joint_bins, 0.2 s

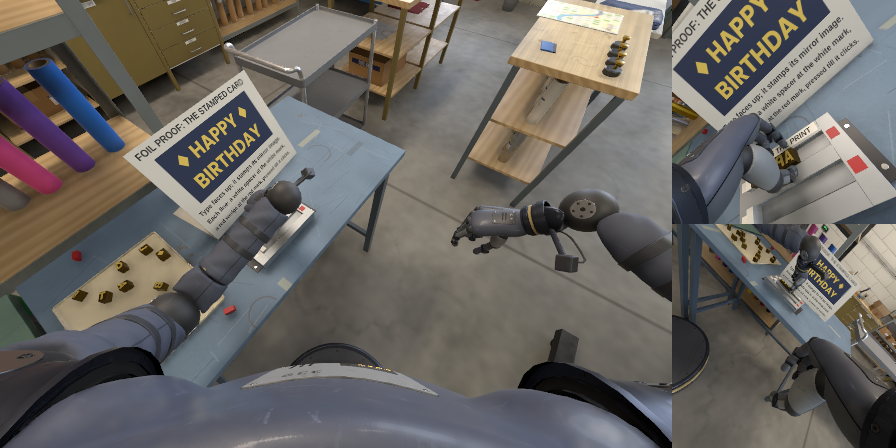R joints 3 71 -19 112 99 -56 -55, 400 -300 133, 1 5 -100, 34 94 5, 21, tips 15 22 125, 15 72 126, 7 43 74, -10 40 66, -21 39 59. L joints 22 16 -37 95 -14 -102 85, 528 208 48, 3 4 -100, -57 -82 -5, 19, tips 15 -24 124, 15 -71 125, 6 -45 65, -10 -42 57, -22 -40 52. Torso joints 829. Base. Camera 118 2 676, 52 2 -85, 3 -100 0

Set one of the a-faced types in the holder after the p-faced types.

128 128 128 128 128 128 128 56 128 128 128 128 128 128 128 128 128 128 128 128 128 128 128 128 128 128 128 128 128 128 67 128 129 129 128 128 128 128 128 130 128 127 129 127 128 129 128 128 128 128
